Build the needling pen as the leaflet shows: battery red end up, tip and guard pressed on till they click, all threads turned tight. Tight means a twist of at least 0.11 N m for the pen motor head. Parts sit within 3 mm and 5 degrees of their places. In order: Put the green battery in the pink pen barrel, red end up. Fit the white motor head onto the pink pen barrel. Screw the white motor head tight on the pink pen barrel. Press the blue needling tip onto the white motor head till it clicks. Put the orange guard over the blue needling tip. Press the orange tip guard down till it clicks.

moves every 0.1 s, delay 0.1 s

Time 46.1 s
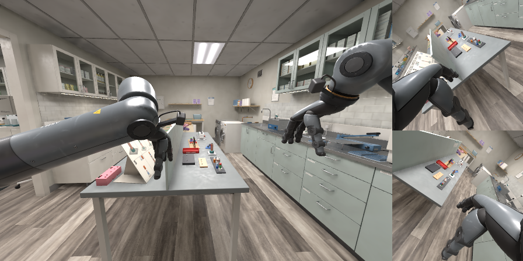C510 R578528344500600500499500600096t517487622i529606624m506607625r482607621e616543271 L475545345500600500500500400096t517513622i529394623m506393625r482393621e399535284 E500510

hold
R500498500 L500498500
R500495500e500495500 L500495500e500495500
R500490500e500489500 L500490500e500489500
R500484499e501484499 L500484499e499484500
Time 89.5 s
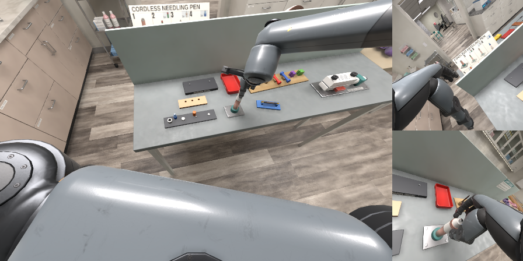C561 R549603351501600501530499595013t517526624i525568625m506544575r487540567e603511279 L432526360500600500509500400096t517513622i529394623m506393625r482393621e383518271 E510562

Rt500500499i500494500
Rt500501500i500499500
R500500500t500507498i500495498m500500499r500500499
R500500499499503501500t501512497i500491496m500500497r500500497
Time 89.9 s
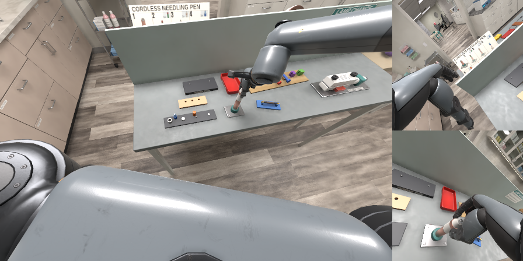C561 R550603351501600501524499597012t517526624i525565625m506544575r487540566e605511277 L432526360500600500509500400096t517513622i529394623m506393625r482393621e383518271 E510562

R500500499500512501500t501516496i499487496
R500500499500523500500t501511497i499489497m500500497r500500497
R500499499500536500500t502509498i500492498m500500497r500500497
R499500499500547501500i499491497m500500497r500500497
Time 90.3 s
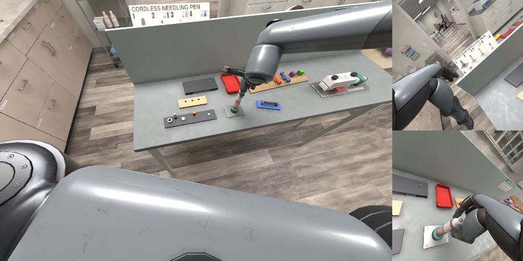C561 R549603351500600500554500584010t516528623i525565625m506544571r487540563e599511283 L432526360500600500509500400096t517513622i529394623m506393625r482393621e383518271 E510562

R499500498500552501500t503510498i499490497m500500497r500500497e465505529
R499499498500553500500t503512497i499488496m500500497r500500497
R498500498500553500500t503514496i499485495m500500497
R498500498500552500500t503517495i499484494m500500497r500501498
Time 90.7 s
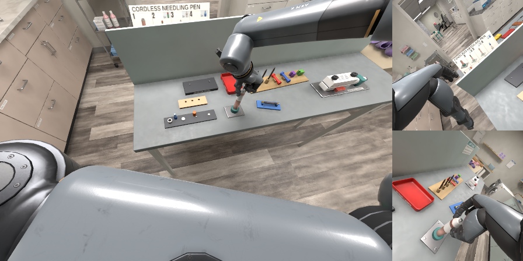C561 R549603350500600500598500520009t516529623i525565625m506544567r487541559e585515294 L432526360500600500509500400096t517513622i529394623m506393625r482393621e383518270 E510562

R498500498500552500500t503518495i498481494m500500497r500501498
R498500498500552501500t503519494i498480493m500501498
R498500498501552501500r500501499
R498500498500553501500m500501499
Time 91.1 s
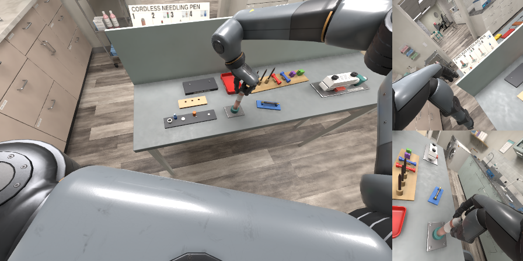C561 R548603350500600501583500445009t516529623i525565625m506545564r487542557e578525300 L432526360500600500509500400096t517513622i529394623m506393625r482393621e383518270 E510562

R498500498500553501500
R498500498500552501500e503518502
R498500498501552501500
R498501499501552501500
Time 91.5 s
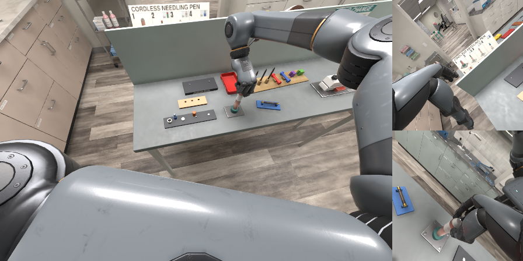C561 R548603351501600500519500402010t516528623i525564625m506545563r487542557e579534302 L432526360500600500509500400096t517513622i529394623m506393625r482393621e383518270 E510562

R498501499501553501500
R498501500501553501500
R499501500501553501500
R499501500501551501500t505521494i499484494r500501500
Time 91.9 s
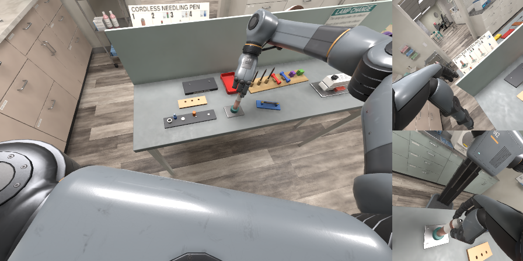C561 R548603351501600500443500418010t515527623i525563624m506545563r487542557e591538297 L432526360500600500509500400096t517513622i529394623m506393625r482393621e383518270 E510562

R499501500501545501500
R499501500501537501500t504516496i499488496
R499501500501521501500t501506499i499496499r500499500
R499501500501505501500t499500500i500501500
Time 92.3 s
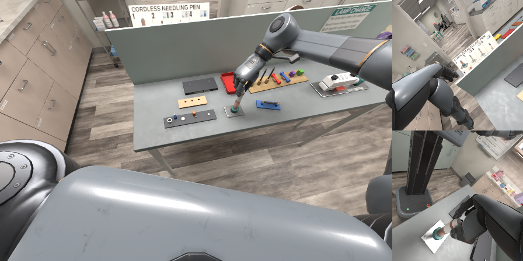C561 R548603352500600499410500457011t515526623i525563624m506545563r486543557e602538289 L432526360500600500509500400096t517513622i529394623m506393625r482393621e383518271 E510562

R499501500501488500500t500499500e492498506
R498501499501473500500t500499500i500502500
R498501499501460500500t500499500i500503500
R499500499501451499500t501497499i501505500m500500502r500500502
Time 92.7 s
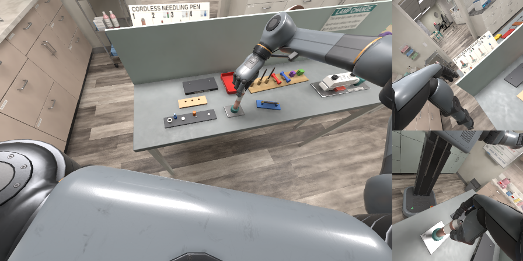C561 R547603351500600500429500429016t514523624i525565624m506545563r487542557e595538294 L432525360500600500509500400096t517513622i529394623m506393625r482393621e383518271 E510562

R499500499500447499500i501505500m500499505r500499505
R499500498500446499500t502498500m500500506r500498506
R500500498500446499500t501500500m500500506r500499506
R502499499500446499500i500501501m500500506r500499505
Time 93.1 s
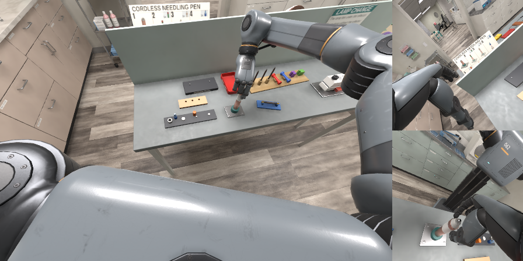C561 R547603350500600500500500400020t516521623i526570624m506545570r487540563e582536301 L432526360500600500509500400096t517513622i529394623m506393625r482393621e383518271 E510562

R503499499500446499500m500499505e484479503
R502500499500446499500r500500502
R502500499500446499500
R502499499500447499500
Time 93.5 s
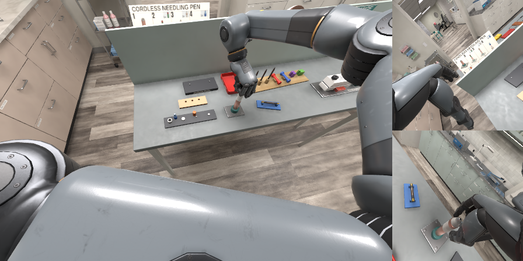C561 R548603350500600500572500430019t516521623i526571625m506544574r487540566e577528302 L432526360500600500509500400096t517513622i529394623m506393625r482393621e383518271 E510562

R503499500500448499500
R502499500500448500500
R502499500500448500500
R502499501500448499500
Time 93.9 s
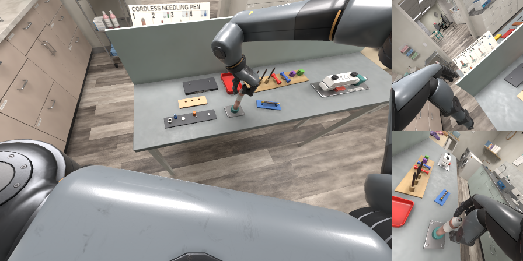C561 R549603350500600500600500492019t516521623i526571625m506544574r487540566e581520298 L432526360500600500509500400096t517513622i529394623m506393625r482393621e383518271 E510562

R502500501500448499500e524480479
R501500501500448499500
R501499501499448499500
R501499501499449500500t501502501i500496500
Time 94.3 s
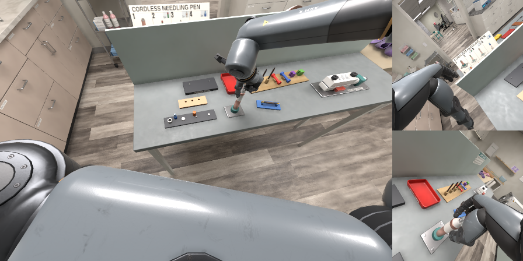C561 R549603351501600500569500573019t516521623i526571625m506544574r487540566e595511287 L432526360500600500509500400096t517513622i529394623m506393625r482393621e383518271 E510562

R502500501500455500500t500504501i499493500
R502501501500464500500t500504500
R501500501500480500500t500506500i499493500
Rt500505499i500499499
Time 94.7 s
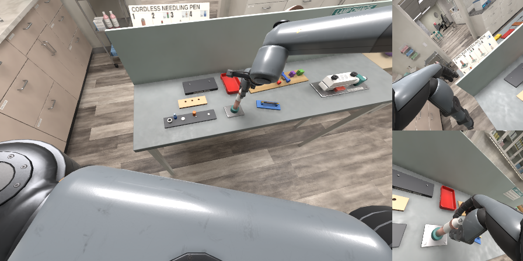C561 R549603351500600501523499597012t516526624i525565626m506544574r487540566e605512277 L432526360500600500509500400096t517513622i529394623m506393625r482393621e383518271 E510562

Rt501500500i500496499
Rt501507498i499488496m500500499r500500499
R500500500500502500500t502514496i499482494m500500497r500500497
R500500499500511500500t502516496i499481494
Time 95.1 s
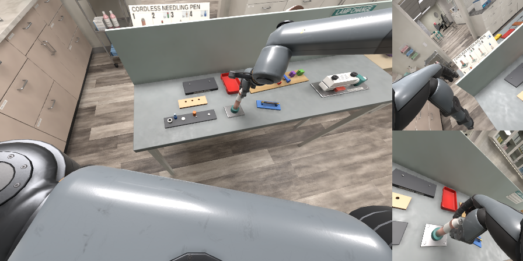C561 R550603351500600501523499597010t516527623i525564625m506544573r487540565e605512277 L432526360500600500509500400096t517513622i529394623m506393625r482393621e383518271 E510562

R500500498500523501500t502516496i498481494m500500497r500500497e484496514
R499500498500537501500t503517495i498480493m500500497r500500497
R499500498500547500500t504519494i498479491m500500497r500500497
R499500497500552500500t505520494i498478491m500500497r500500497
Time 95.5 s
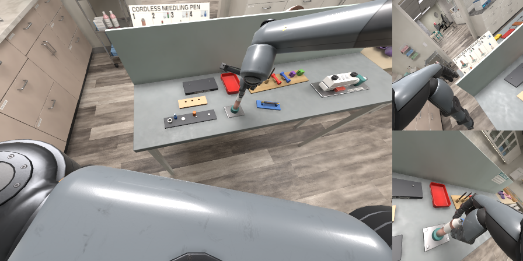C561 R550603351500600501567500574009t514528623i525563625m506544569r487540561e596512286 L432526360500600500509500400096t517513622i529394623m506393625r482393621e383518271 E510562

R498500497500553501500m500500497r500500497e466509527
R498500497500553501500m500500497
R497500497500553500500m500500497r500501498
R497500497499554500500
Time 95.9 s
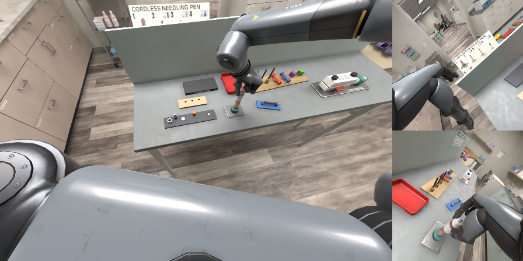C561 R549603350500600501599500514009t515528623i525563625m506544566r487540559e586515294 L432526360500600500509500400096t517513622i529394623m506393625r482393621e383518270 E510562

R497500497500554501500
R496500498500553501500m500501499r500501499
R496500498500553501500e488519509
R496500498500553502500e492514506
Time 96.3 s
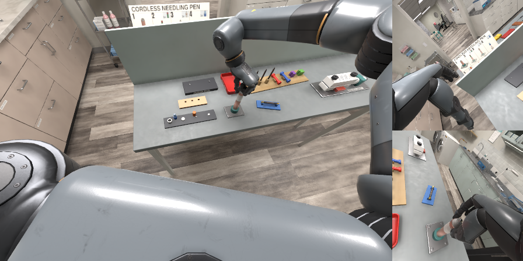C561 R548603350501600501572500431010t516527623i525563625m506545564r487542557e577527301 L432526360500600500509500400096t517513622i529394623m506393625r482393621e383518270 E510562

R497501499500553502500
R497501500500553501500
R497501500500553501500
R498501500501553501500
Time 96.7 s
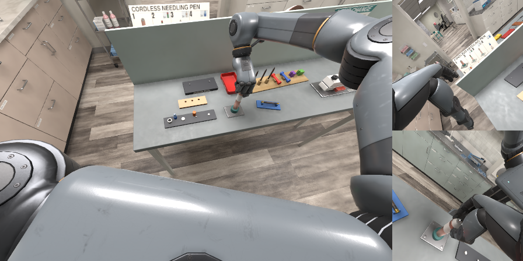C561 R548603351501600500502500400010t516527623i525563625m506545564r487542557e580534302 L432526360500600500509500400096t517513622i529394623m506393625r482393621e383518270 E510562

R498501501501553502500
R499501501501553502500
R499501501501552501500
R500501501501547501500
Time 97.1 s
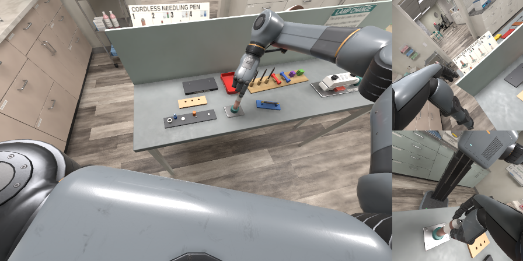C561 R548603351501600500431501428011t515526623i525562625m506545564r487542557e594536295 L432526360500600500509500400096t517513622i529394623m506393625r482393621e383518271 E510562

R500501501501538502500t504516496i499485495r500501500
R500501501500521501500t502506499i500495499r500501500
R499501500500504501500t501500500i500501500r500499500
R499501500500488500500t500499500i500501500r500499500
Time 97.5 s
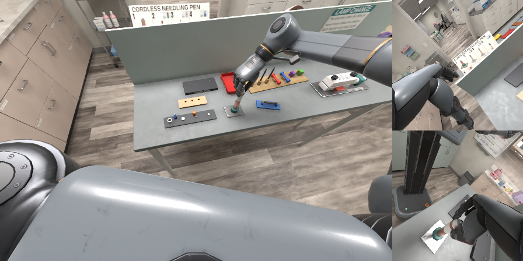C561 R548603352500600500411500455012t514525624i525562625m506545564r486543557e602536290 L432526360500600500509500400096t517513622i529394623m506393625r482393621e383518271 E510562

R499501500500474500500t500499500i500502500
R499501500500461500500t500498500i500502500
R499500499500452500500t501495500i501507500m500500502r500500502
R499499498500447499500i501507500m500499505r500499505
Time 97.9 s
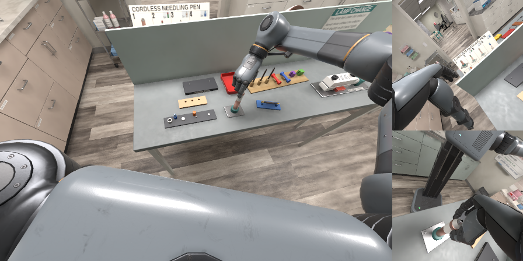C561 R548604351500600500438500421016t515523624i525565625m506545564r487542557e595537295 L432526360500600500509500400096t517513622i529394623m506393625r482393621e383518271 E510562

R499498498500446499500t502499500m500500506r500499505
R500498498499447499500m500500506r500499506
R501499499499447499500t501502500m500500506r500499505e475483507
R501499499500447499500
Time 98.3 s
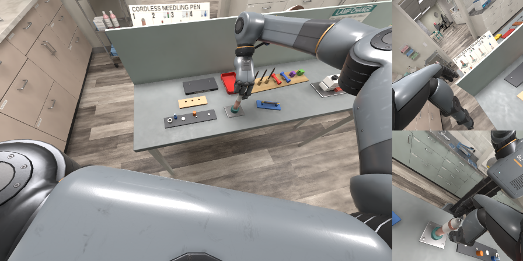C561 R548603350500600500522500403021t517521624i526571625m506544572r487540564e579533302 L432526360500600500509500400096t517513622i529394623m506393625r482393621e383518271 E510562

R501499499500447499500r500500502
R501499499500447499500m500500501
R502499499500448499500
R503499499500448499500
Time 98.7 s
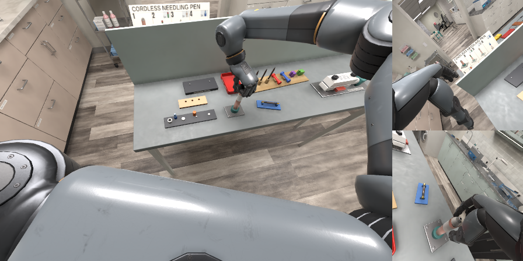C561 R548603350500600501585500448020t517521624i526571625m506544574r487540566e578523300 L432526360500600500509500400096t517513622i529394623m506393625r482393621e383518271 E510562

R502499500499448499500
R502499500499448499500
R502499501500448499500
R501499501500448500500e525481479
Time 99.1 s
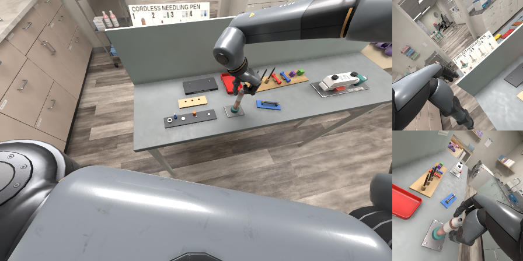C561 R549603350500600500597500524020t517521624i526571625m506544575r487540566e586514294 L432526360500600500509500400096t517513622i529394623m506393625r482393621e383518271 E510562

R501500501499448500500
R502500501500448499500
R502500501500449499500t500503500i500496500
R501500501500455500500t500505500i499494500
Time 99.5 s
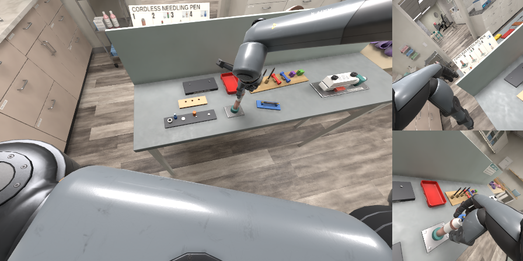C561 R549603351501600500551499586019t517522624i526571625m506544575r487540566e599510283 L432526360500600500509500400096t517513622i529394623m506393625r482393621e383518271 E510562

R501500501500465500500
R501500501500480500500t500504500i499494500
Rt500504500i500499500
Rt500499500i500497499
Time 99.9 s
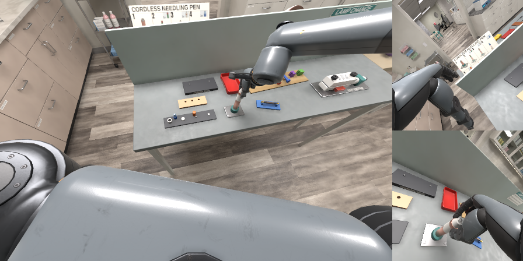C561 R549603351500600501519499598012t517526624i525566626m506544575r487540566e605511277 L432526360500600500509500400096t517513622i529394623m506393625r482393621e383518271 E510562

Rt501507498i499490497m500500499r500500499
R500501500500502500500t502515496i499483494m500500497r500500497
R500500499500511500500t502521494i498479492e491496507
R500500499500523501500m500500497r500500497
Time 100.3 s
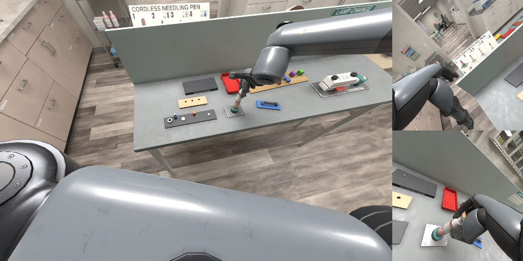C561 R549603351500600501523499597010t516527623i525564625m506544573r487540564e605511277 L432526360500600500509500400096t517513622i529394623m506393625r482393621e383518271 E510562

R500500498500537501500m500500497r500500497
R500500498500547500500t505519494m500500497r500500497
R499500498500552500500m500500497r500500497e464504529
R499500497500553501500
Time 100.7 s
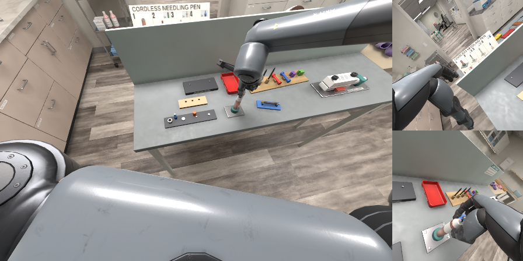C561 R550603350500600500579500561009t514528623i525564625m506544569r487540560e592511288 L432526360500600500509500400096t517513622i529394623m506393625r482393621e383518271 E510562

R498500497500553501500m500500497r500501497
R498500497500553500500
R498500497500552500500t505519494i498479492m500500497
R497500497500552501500r500501499
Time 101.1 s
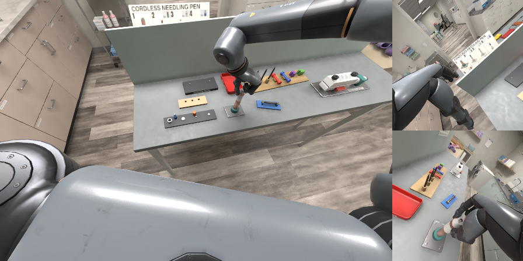C561 R549603350501600501599499486009t515528623i525564625m506544565r487541558e581519297 L432526360500600500509500400096t517513622i529394623m506393625r482393621e383518270 E510562

R497500498500552501500e486522512
R497500498500553501500
R497500498500553501500
R497501498501552502500
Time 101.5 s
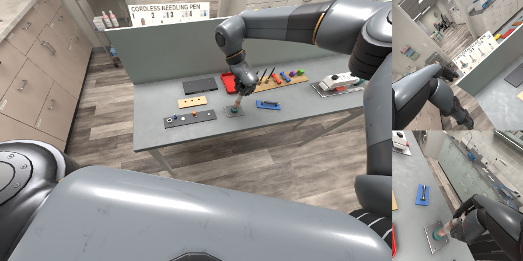C561 R548603350501600500559499419010t516528623i525563625m506544564r487542557e576529302 L432526360500600500509500400096t517513622i529394623m506393625r482393621e383518270 E510562

R497501499501552502500
R498501500501553501500
R498501500501553501500
R498501501501553501500i498482493m500501499r500501499e529506488
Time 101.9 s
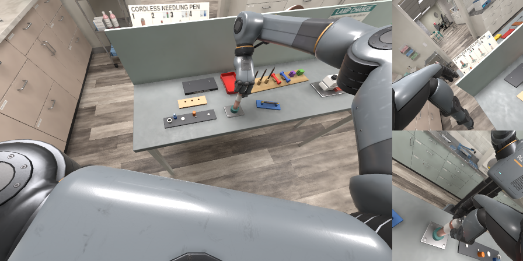C561 R548603351501600500494500400010t516527623i525562624m506544564r487542557e580535302 L432526360500600500509500400096t517513622i529394623m506393625r482393621e383518271 E510562

R499501501501553502500
R499501501501552502500
R500501501501546501500
R500501501501537501500t504516496i499487495
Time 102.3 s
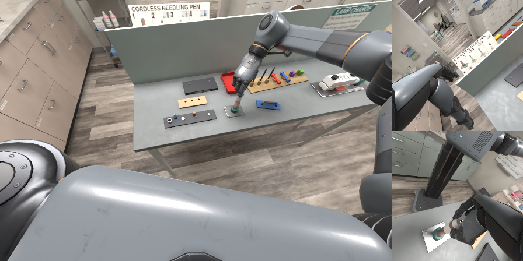C561 R548603351501600499421500438011t515526623i525562624m506545563r486543556e597537293 L432526360500600500509500400096t517513622i529394623m506393625r482393621e383518271 E510562

R499501501502521501500t502505499i500495499
R499501500501504501500t501499500i500501500
R499501500500488500500t501499500i500502500
R499501500500474500500t501499500i500502500
